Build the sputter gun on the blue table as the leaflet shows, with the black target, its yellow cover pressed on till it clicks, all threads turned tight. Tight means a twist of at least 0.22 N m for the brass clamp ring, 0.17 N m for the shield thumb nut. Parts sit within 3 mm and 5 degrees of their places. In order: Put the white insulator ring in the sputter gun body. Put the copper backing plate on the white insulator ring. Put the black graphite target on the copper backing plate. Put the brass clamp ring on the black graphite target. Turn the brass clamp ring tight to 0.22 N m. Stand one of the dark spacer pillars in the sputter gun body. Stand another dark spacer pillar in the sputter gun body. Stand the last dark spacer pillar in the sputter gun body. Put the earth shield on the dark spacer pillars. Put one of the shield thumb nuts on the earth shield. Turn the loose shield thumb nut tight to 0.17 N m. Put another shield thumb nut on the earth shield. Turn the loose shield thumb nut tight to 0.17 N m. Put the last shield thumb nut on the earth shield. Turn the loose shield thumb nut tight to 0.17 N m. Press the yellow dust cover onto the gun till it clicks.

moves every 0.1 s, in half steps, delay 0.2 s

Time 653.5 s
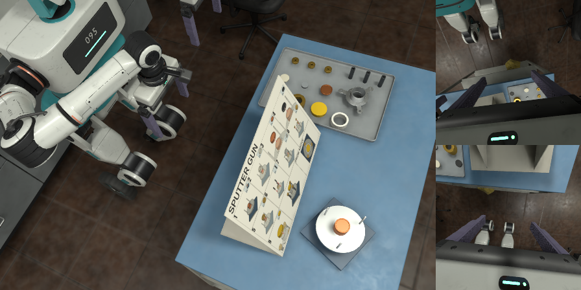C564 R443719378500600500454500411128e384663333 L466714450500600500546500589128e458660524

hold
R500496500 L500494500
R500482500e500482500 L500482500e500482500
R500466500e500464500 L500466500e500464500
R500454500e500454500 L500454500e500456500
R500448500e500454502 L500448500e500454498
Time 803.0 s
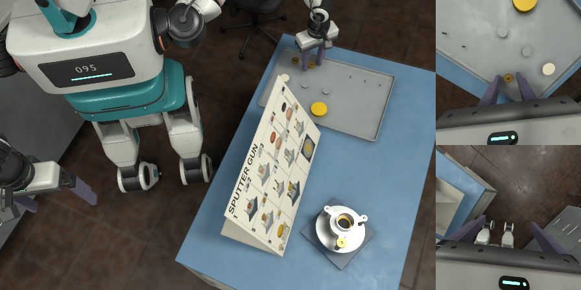C564 R390697311500600500400500490128e319641335 L551782459500600500407500464045e511651468

L500500500500500500460
hold
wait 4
Le495500505
Le488510516
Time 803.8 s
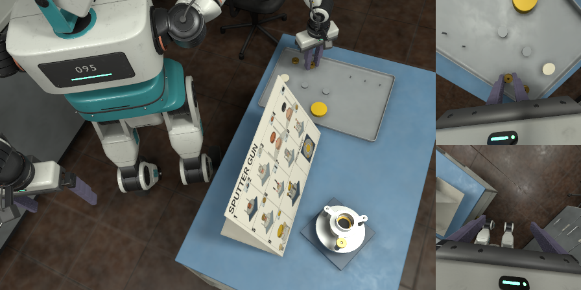C564 R390697311500600500400500490128e319641335 L551782459500600500407500464024e511651468

Le480514522
L500492498500498500500e482508518
L501478494500496500500
L503464475500486500500
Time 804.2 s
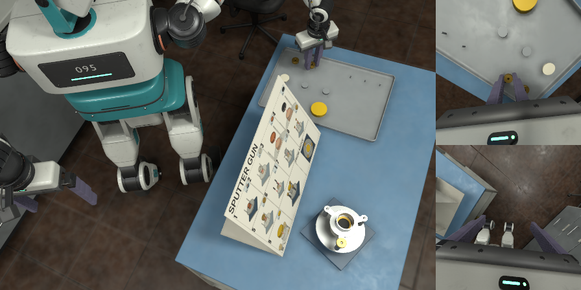C564 R390698311500600500400500490128e319641335 L551781459500600500407500464024e508653472

L505456441500466500500
L510458410500448500500
L513468388500434500500e544462432
L514474378498428500500e546470426
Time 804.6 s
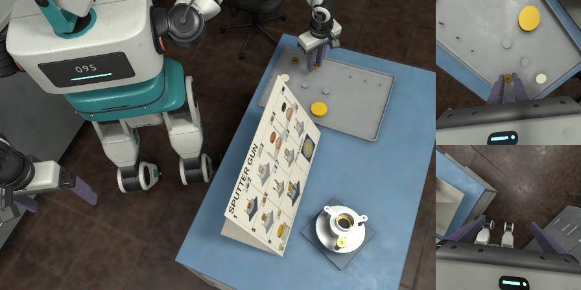C564 R390697311500600500400500490128e319641335 L552772447500600500418501443024e511644464

L514476376498428500500e543474422
L512474376498426500500e537480423
L512474376498426500500e532488428
L514474376500426500500e528494432
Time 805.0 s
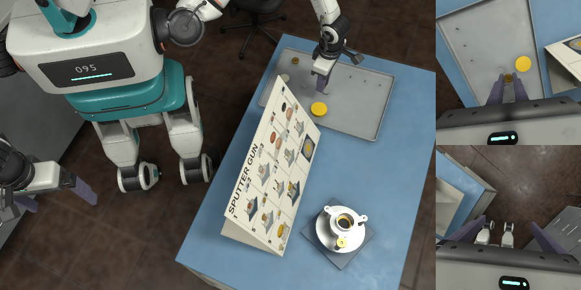C564 R390697311500600500400500490128e319641335 L556767420500600500459500409024e521639448

L516474375500426500500e527502436
L514474376498426500500e525508439
L513474374498426498500e523514441
L515474373500428498500e525524443
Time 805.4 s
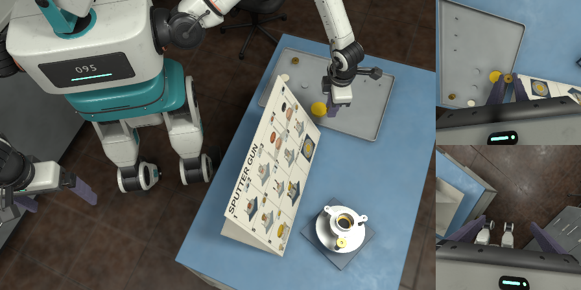C564 R390697311500600500400500490128e319641335 L558762397500600501506501400024e525638436

L516474375500428500500
L514474378498428500500
L512476382498432498500e525560459
L511478392498440498500e529592474
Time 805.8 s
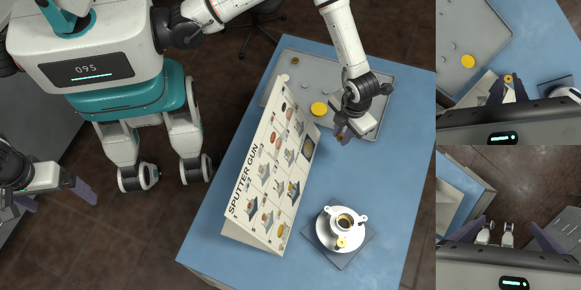C564 R390697311500600500400500490128e319641335 L561756366499600501563501422024e532646420

L509482418498454498500e525606489
L507486443498466498500e517614492
L509488453498470498500e507636489
L509490455498472498500e496636468
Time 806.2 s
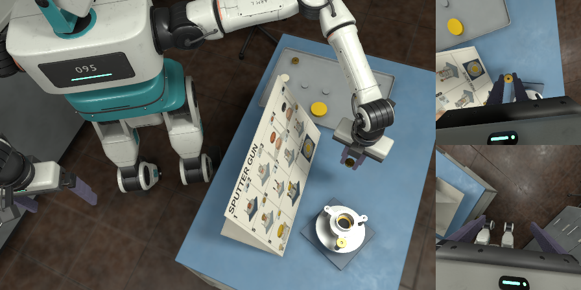C564 R390697311500600500400500490128e319641335 L563752348500600501586501449024e538668417

L506492451500474500500
L505488441502468500500
L506484429500460498500
L507482421500456496500
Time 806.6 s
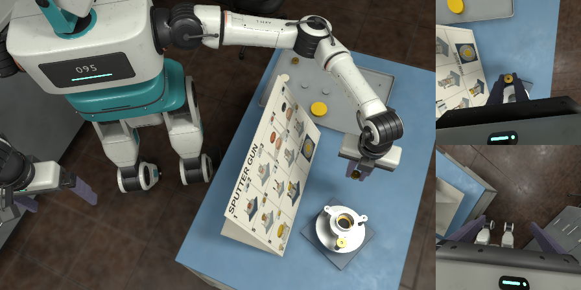C564 R390697311500600500400500490128e319641335 L565750340499600500594501467024e536688410

L510484414500454498500
L513484404500448498500
L510492416500454496500
L506508449500472496500
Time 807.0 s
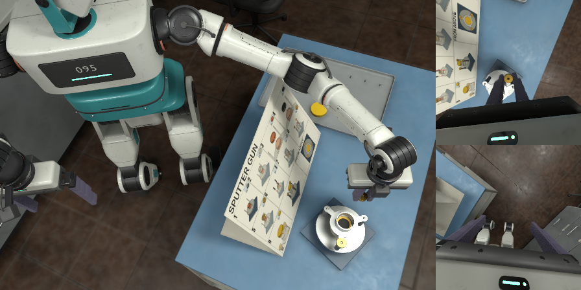C564 R390697311500600500400500490128e319641335 L567747320498600501600502507024e528693381

L508516479498488496500
hold
hold
L500498500
